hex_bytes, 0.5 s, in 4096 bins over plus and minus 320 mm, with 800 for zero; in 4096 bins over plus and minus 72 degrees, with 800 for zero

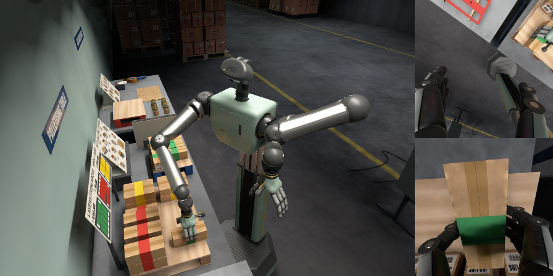R -139 1210 911, 0 100 1, 31 1 -95, 70, tips 0 -47 145, 23 41 147, 0 41 147, -23 41 147. L 216 813 752, 0 100 0, -72 0 69, 126, tips 0 76 145, 23 -74 147, 0 -74 147, -23 -74 147. Base. Camera 1364, -2 55 84, 100 3 0

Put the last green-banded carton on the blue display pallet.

80080080080080080097880087C7E78007AD7F28007AA7F48007AC7F3800800800800800800000800800800800800800800800800800800800800800800
